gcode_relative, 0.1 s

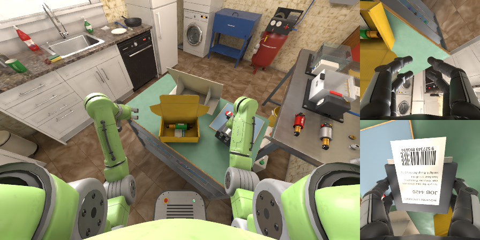R 481 -309 912, 8 -9 -99, -67 73 -12, 116, tips 19 -65 148, 18 66 148, -18 67 147, -18 -64 148. L 514 270 1036, 52 0 -85, 1 100 0, 30, tips 18 23 146, 18 -23 147, -18 -23 146, -18 23 147. Base. Head 0 54. Camera 109 -3 1556, 58 0 -82, 0 -100 0

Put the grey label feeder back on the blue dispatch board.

T1 G91 G1 X6.3 Y-15.8 Z0.9 A0.5 B0.1 C2.1 S101.2
T2 G91 G1 X-0.5 Y0.0 Z0.2 A0.0 B0.0 C0.0 S29.6
